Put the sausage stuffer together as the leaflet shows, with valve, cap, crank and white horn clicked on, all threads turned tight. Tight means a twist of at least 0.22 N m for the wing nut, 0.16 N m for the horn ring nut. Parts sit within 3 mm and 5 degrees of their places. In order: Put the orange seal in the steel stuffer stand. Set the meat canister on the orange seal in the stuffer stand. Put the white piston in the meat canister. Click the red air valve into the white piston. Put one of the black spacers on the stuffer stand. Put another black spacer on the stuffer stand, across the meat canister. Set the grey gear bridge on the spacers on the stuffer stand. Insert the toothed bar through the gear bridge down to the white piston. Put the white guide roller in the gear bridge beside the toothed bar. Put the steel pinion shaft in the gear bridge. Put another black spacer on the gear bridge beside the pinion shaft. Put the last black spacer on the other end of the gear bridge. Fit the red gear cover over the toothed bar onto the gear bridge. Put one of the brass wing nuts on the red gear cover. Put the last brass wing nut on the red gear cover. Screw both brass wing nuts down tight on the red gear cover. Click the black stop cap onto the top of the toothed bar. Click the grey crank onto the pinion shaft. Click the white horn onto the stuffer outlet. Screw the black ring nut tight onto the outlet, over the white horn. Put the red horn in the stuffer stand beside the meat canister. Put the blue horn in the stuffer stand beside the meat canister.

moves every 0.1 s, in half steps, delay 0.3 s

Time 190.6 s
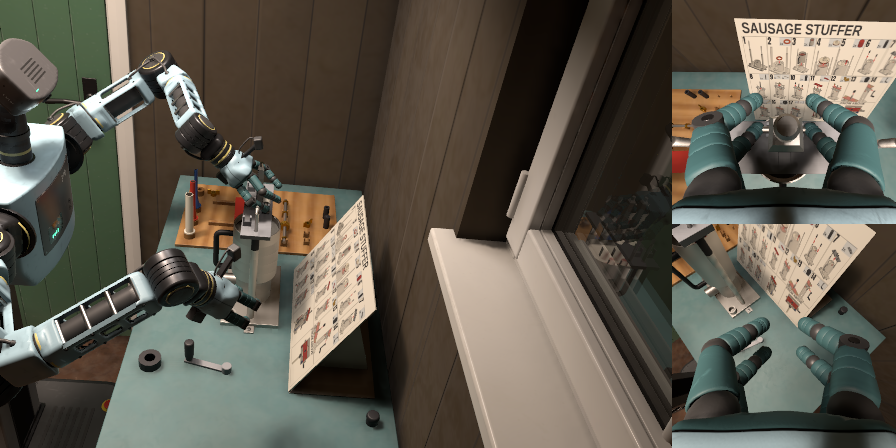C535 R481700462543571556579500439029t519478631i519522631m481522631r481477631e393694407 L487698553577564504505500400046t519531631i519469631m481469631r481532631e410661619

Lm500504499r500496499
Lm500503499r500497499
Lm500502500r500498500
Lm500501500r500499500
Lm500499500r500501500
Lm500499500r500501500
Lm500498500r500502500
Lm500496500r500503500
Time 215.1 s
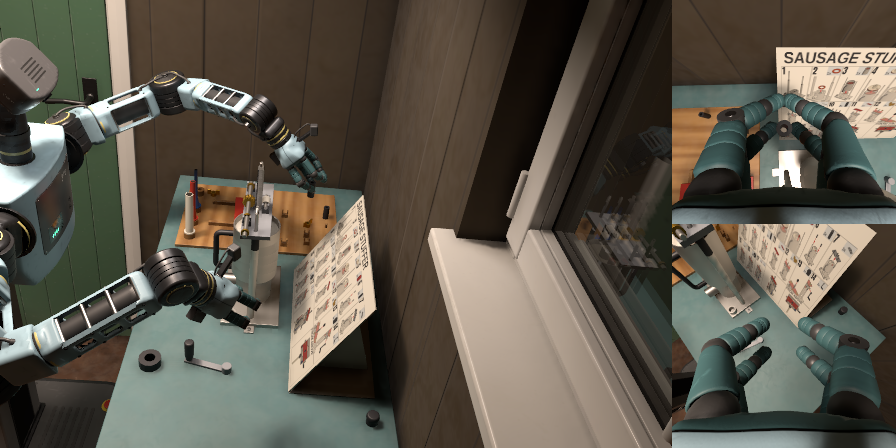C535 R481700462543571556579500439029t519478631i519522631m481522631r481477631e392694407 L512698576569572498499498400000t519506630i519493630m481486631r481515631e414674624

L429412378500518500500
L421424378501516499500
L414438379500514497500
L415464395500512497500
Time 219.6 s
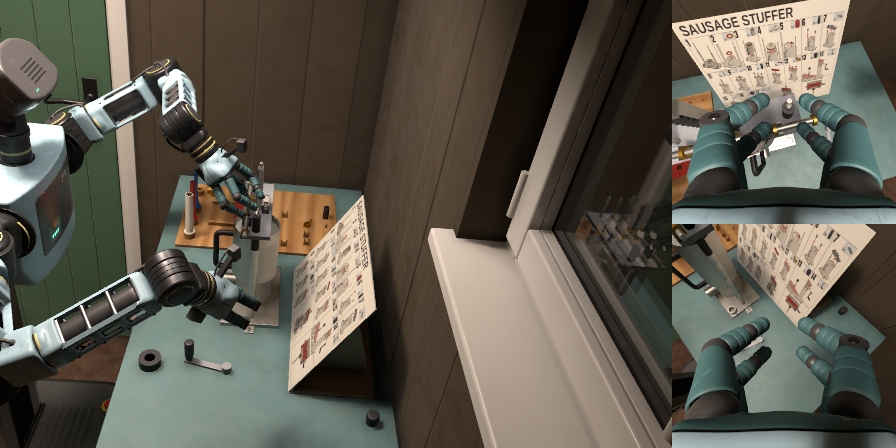C535 R481700462543571556580500439029t519478631i519522631m481522631r481477631e392694407 L475690533569571486480501402030t519523631i519477631m481477631r481523631e414662612

L475518663506486506500e428544608
L496532664500482503500e425558603
L517542662496478499500e425568594
L533552661493474496500e426570579
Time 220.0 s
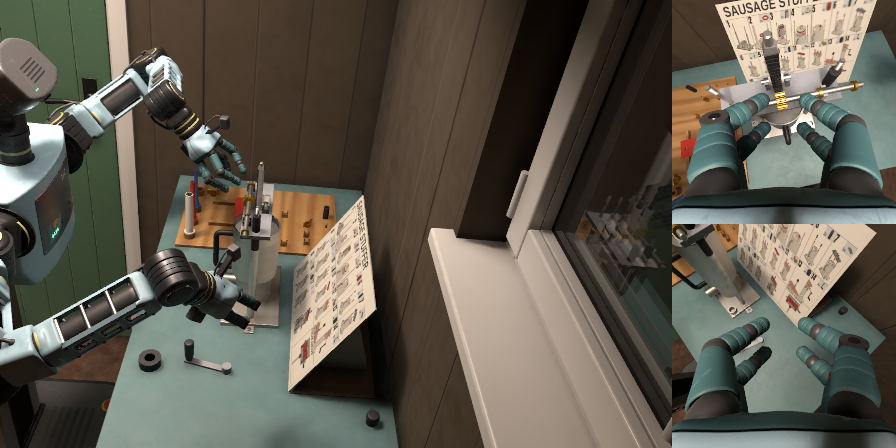C535 R481700462543571556580500439029t519478631i519522631m481522631r481477631e392694407 L464688555568573493485504401030t519523631i519477631m481477631r481523631e404662628

L548558654491474492500
L559566645491472489500
L571570636491472486500
L579576628494470483500
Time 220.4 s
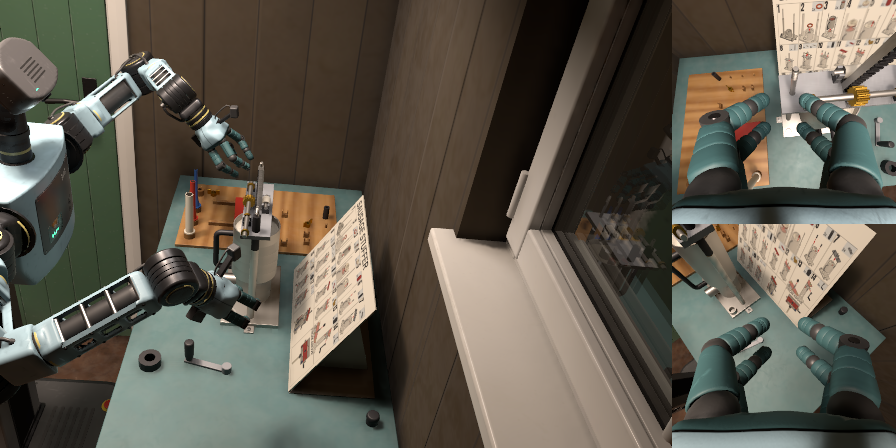C535 R481700462543571556580500439029t519478631i519522631m481522631r481477631e392694407 L467695582570572499497501400030t519523631i519477631m481477631r481523631e391673644

L587580619497472483500
L593586611500474483500
L597590604503476483500
L601596597505478483500
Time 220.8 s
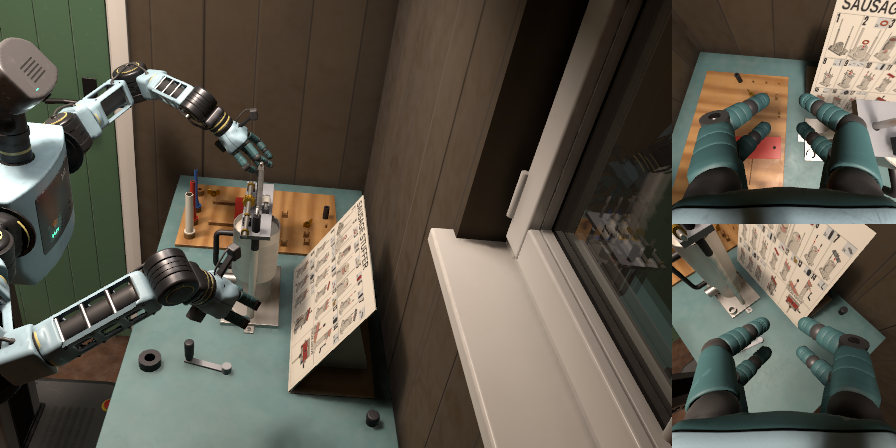C535 R481700462543571556579500439029t519478631i519522631m481522631r481477631e392694407 L479707604575566506512496401030t519523631i519477631m481477631r481523631e383683651

L601602591508482486500e552522478
L601606585510486487500e558522473
L596610582510490490500e563528467
L589612581508494491500e565536463
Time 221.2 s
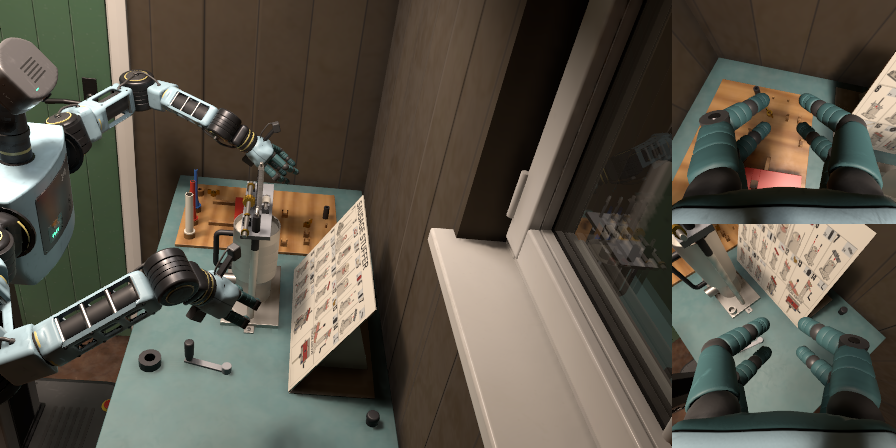C535 R481700462543571556579500439029t519478631i519522631m481522631r481477631e392694407 L496722621578560517525495403030t519523631i519477631m481477631r481523631e386688651

L574606576507496493500e559538460
L556590566506498494500
L536564549
L517534528503500497500
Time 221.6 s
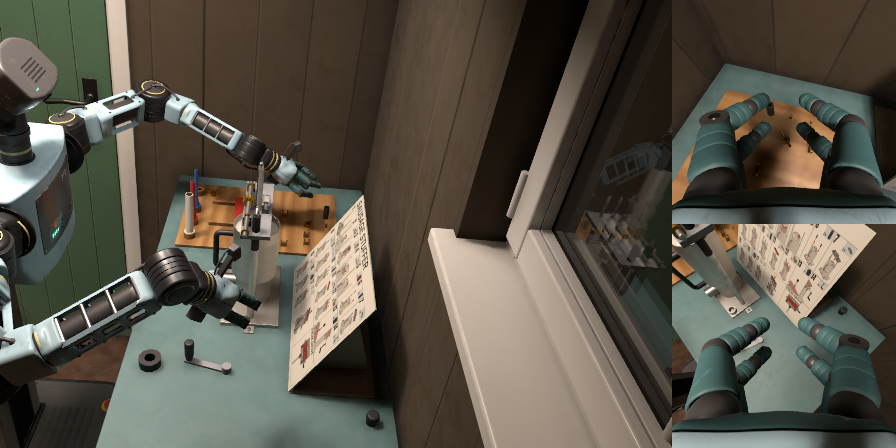C535 R481700462543571556579500439029t519478631i519522631m481522631r481477631e392694407 L512740635580555524530498405030t519523631i519477631m481477631r481523631e396692646

hold
hold
hold
hold
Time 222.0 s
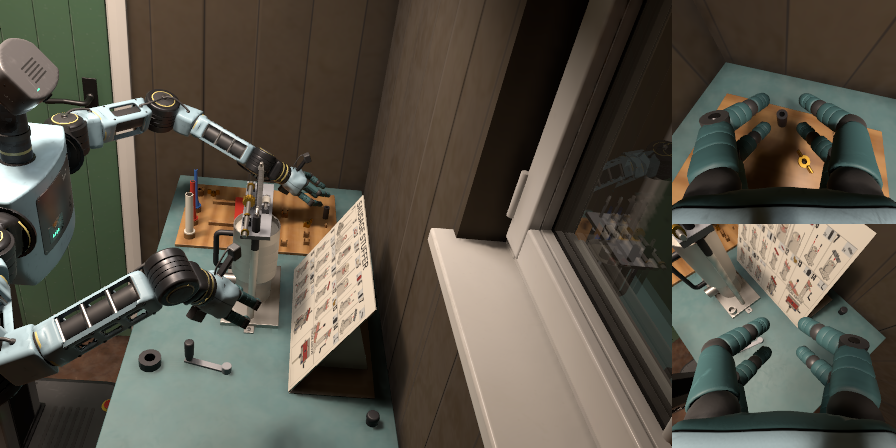C535 R481700462543571556579500439029t519478631i519522631m481522631r481477631e392694407 L519750643580554526531500405030t519523631i519477631m481477631r481523631e402697642

L511516506
L526534511
L533542512
L531542511
L527534510
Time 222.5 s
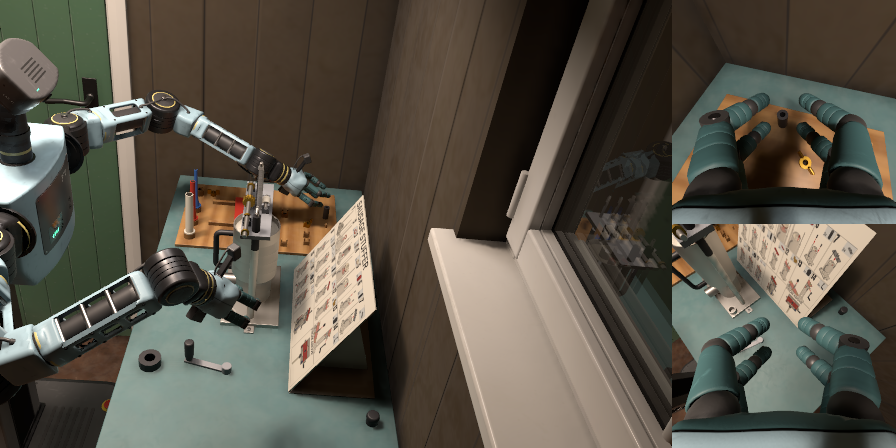C535 R481700462543571556579500439029t519478631i519522631m481522631r481477631e392694407 L519751643581553526531500405030t519523631i519477631m481477631r481523631e403698641

L520530508
L511518506501500499500
hold
hold
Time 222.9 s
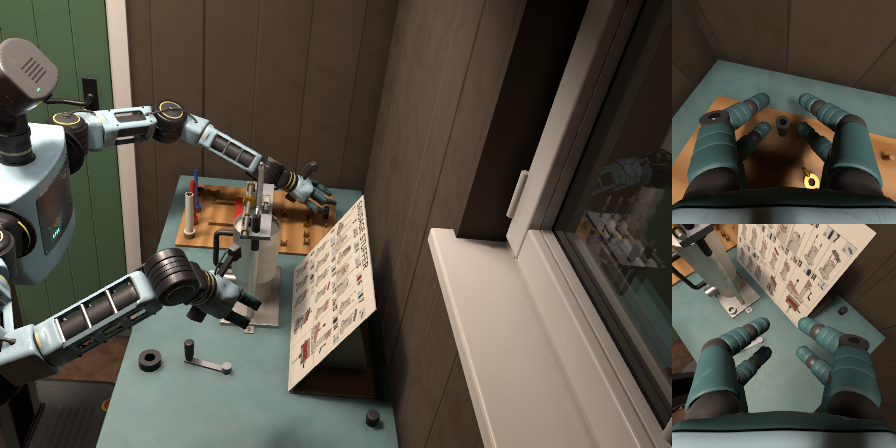C535 R481700462543571556579500439029t519478631i519522631m481522631r481477631e392694407 L525758645581553526531500405030t519523631i519477631m481477631r481523631e408702635

L497500500
hold
hold
Lt500495500i500505500m500506500r500495500
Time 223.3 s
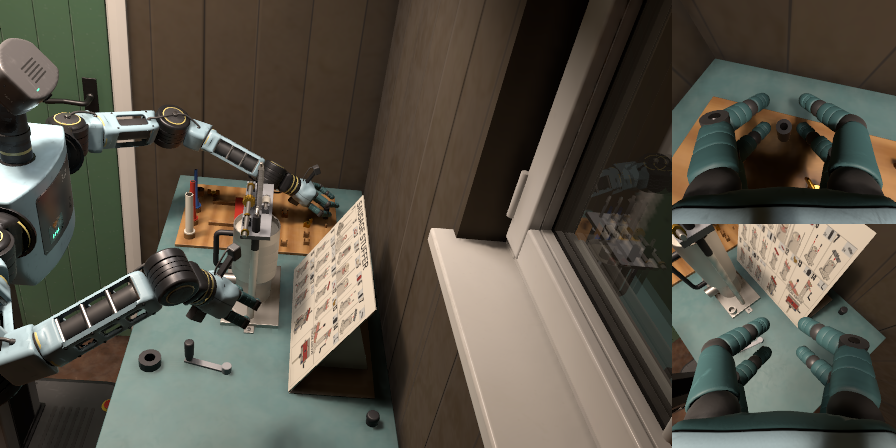C535 R481700462543571556579500439029t519478631i519522631m481522631r481477631e392694407 L527760646581553526531500405030t519523631i519477631m481477631r481523631e410703633

hold
Lt500495500i500505500m500506500r500495500
Lt500495500i500505500m500506500r500495500
Lt500495500i500505500m500506500r500495500
Lt500495500i500505500m500506500r500495500
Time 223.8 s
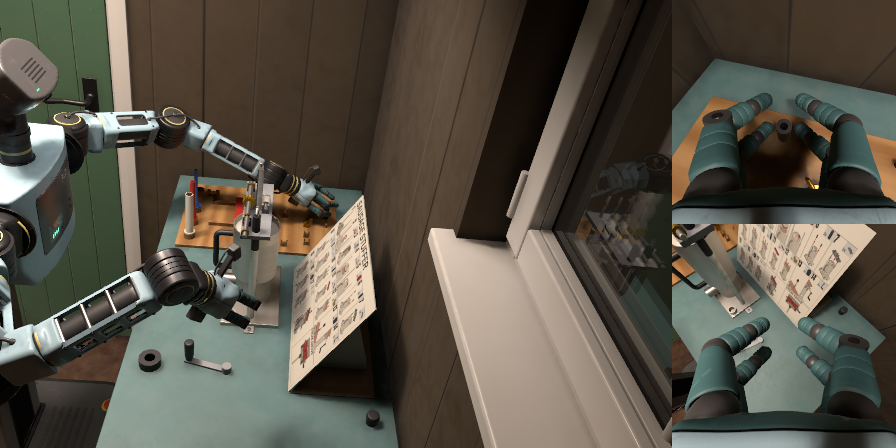C535 R481700462543571556579500439029t519478631i519522631m481522631r481477631e392694407 L527761646581553526531500405022t519519631i519481631m481481631r481519631e410704633

Lt500495500i500505500m500501500r500497500
Lt500495500i500505500r500500499
Lt500495500i500505500r500500499
Lt500495500i500505500m500501499
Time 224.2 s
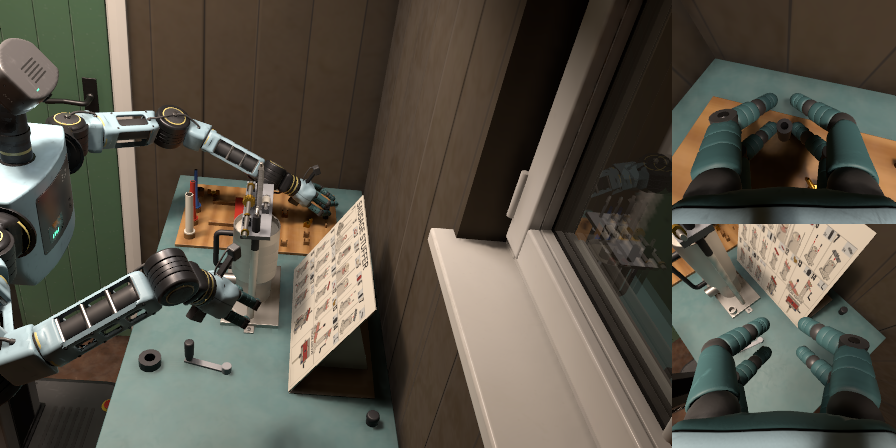C535 R481700462543571556579500439029t519478631i519522631m481522631r481477631e392694407 L527761646581553526531500405011t519513631i519486631m481485632r481516632e410704633

Lt500495500i500505500
Lt500499499i500502499m500504498r500498499
L496494499t500495497i500509496m500512496r500490497
L496484499t500490494i500517491m500520492r500482493
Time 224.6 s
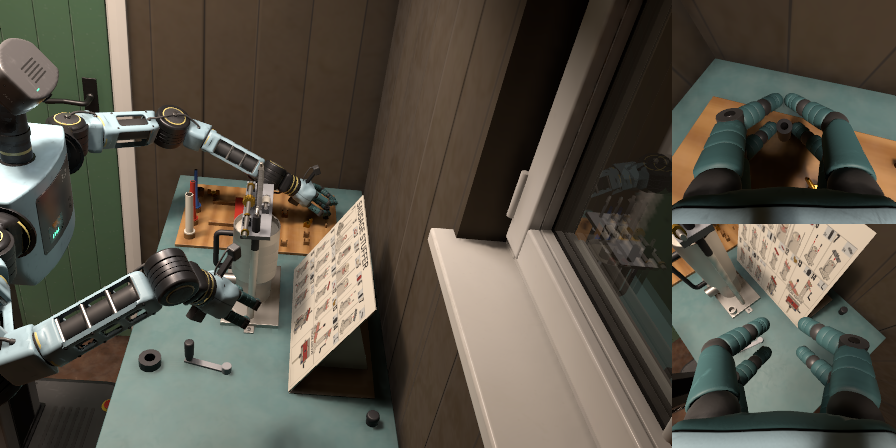C535 R481700462543571556579500439029t519478631i519522631m481522631r481477631e392694407 L527761646581553526531500405000t519507631i519492631m481485632r481516631e410704633

L497470500t500489494i500517490m500520491r500481492
L497456500t500496498i500507496m500509496r500491497
L497456500t500500499i500501499m500505499r500496499
L497470500t500501500
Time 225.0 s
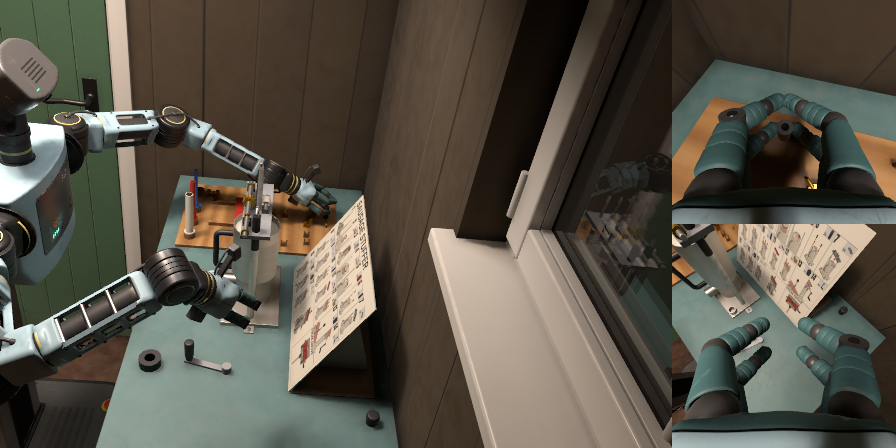C535 R481700462543571556579500439029t519478631i519522631m481522631r481477631e392694407 L526759646581553526531500405000t519505630i519494630m481487631r481515631e410703633

hold
Lt500499500i500502499m500506498
L497498500
hold
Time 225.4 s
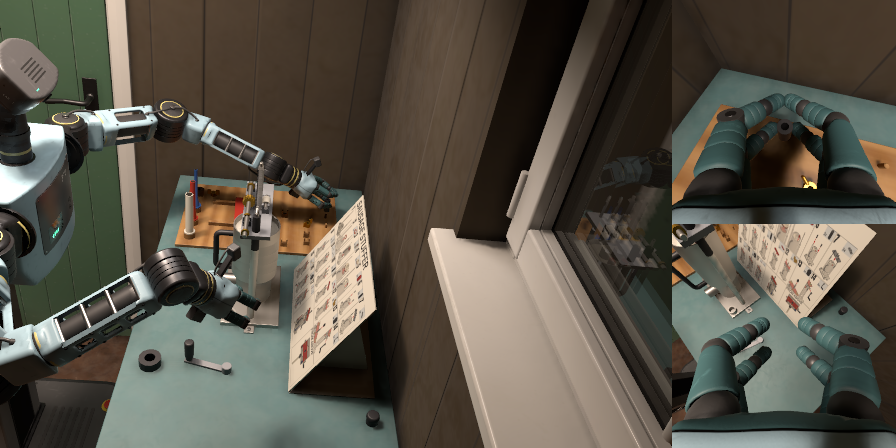C535 R481700462543571556579500439029t519478631i519522631m481522631r481477631e392694407 L526753646581553526531500405000t519507630i519493630m481486632r481516631e409700635

L496494496
L486472480
L474444461501500501500
Re503500503 L460410435t500498500i500503499e471452530
L448388418500500503500e469442529
L442376407t500498499
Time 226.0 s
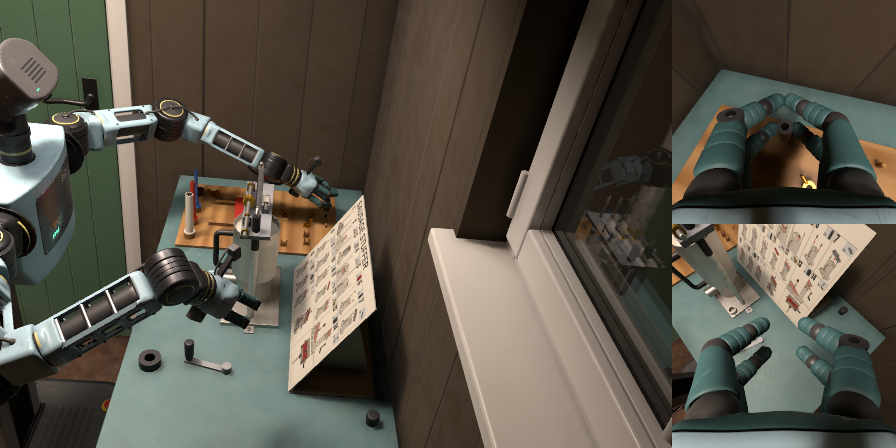C535 R481700462543571556579500439029t519478631i519522631m481522631r481477631e392694407 L526752645581553526531500405000t519507630i519493630m481487632r481516631e408699636

L441374403t500498499
L441372400
L440372399
L438372397500500503500
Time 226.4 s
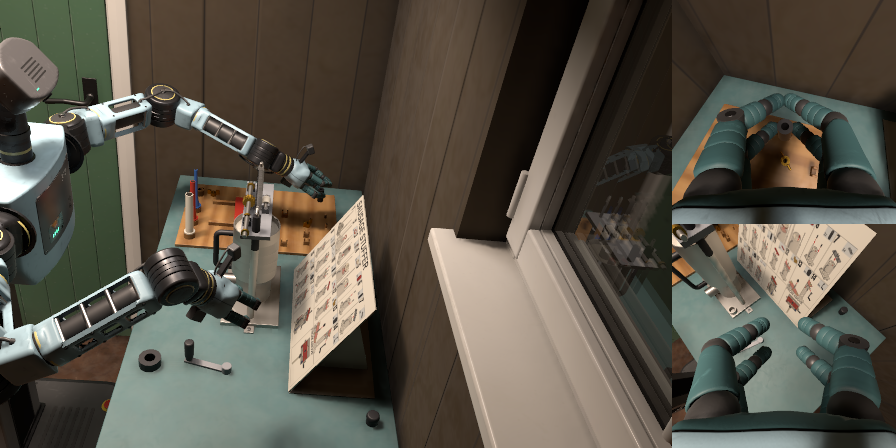C535 R481700462543571556580500439029t519478631i519522631m481522631r481477631e392694407 L519736633580553527531501405000t519506631i519493630m481487632r481516631e403691641

L435374397
L434374396e507442479
L431376396e510440473
L430378395e512436465
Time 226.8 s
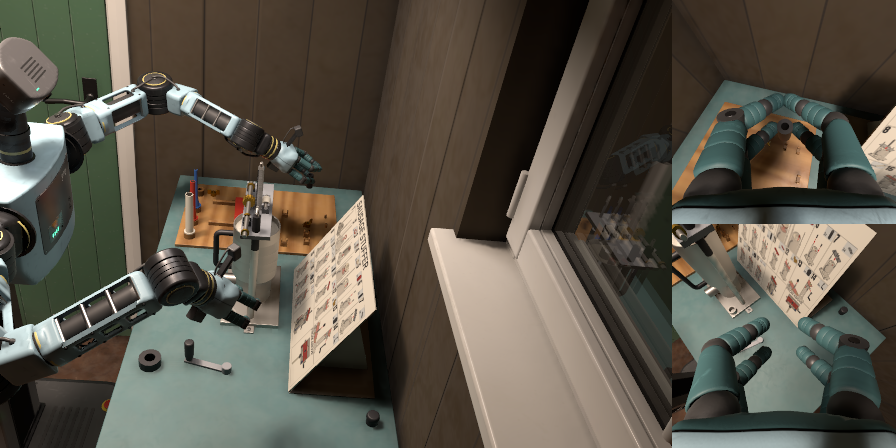C535 R481700462543571556580500439029t519478631i519522631m481522631r481477631e392694407 L509715617580554527531501405000t519506630i519493630m481487632r481516631e400684642

L428380396
L425384396
L423392399499500501500
L426414410
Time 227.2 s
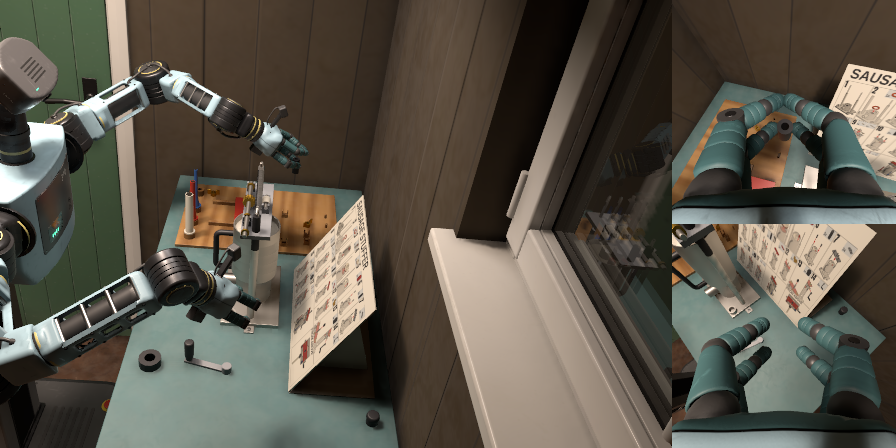C535 R481700462543571556579500439029t519478631i519522631m481522631r481477631e392694407 L499695599580554526531501405000t519506630i519493630m481487632r481516631e401674639

L436444426
L450484448499500501500
L467516468
L481524485
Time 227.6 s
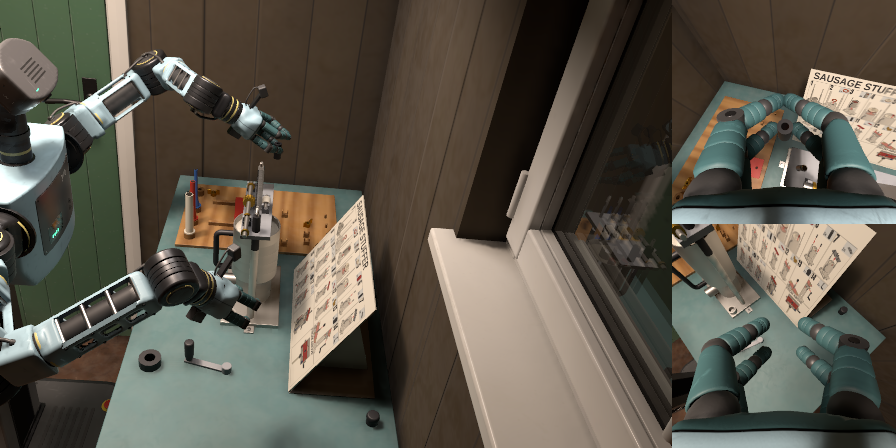C535 R481700462543571556579500439029t519478631i519522631m481522631r481477631e392694407 L487677583580554526531501405000t519506630i519493630m481487632r481516631e403664631

hold
hold
hold
hold
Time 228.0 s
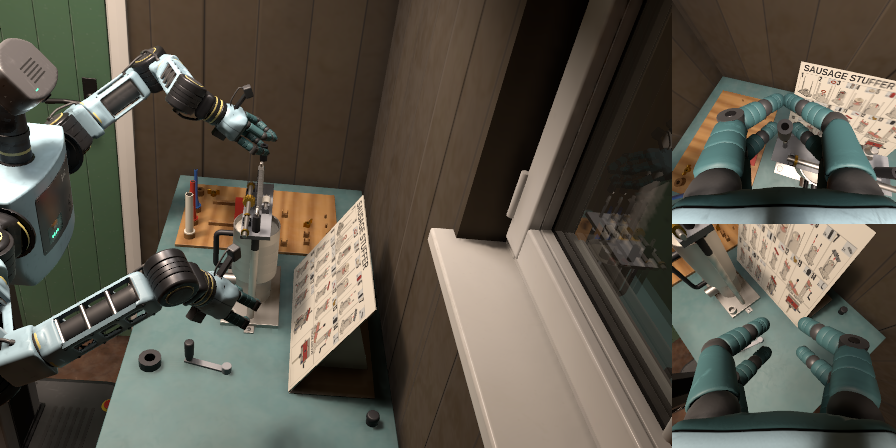C535 R481700462543571556579500439029t519478631i519522631m481522631r481477631e392694407 L481677576580555526531501405000t519506630i519493630m481487632r481516631e404662629

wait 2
L496502501497502500500
L496510501
L496518501
L497526503
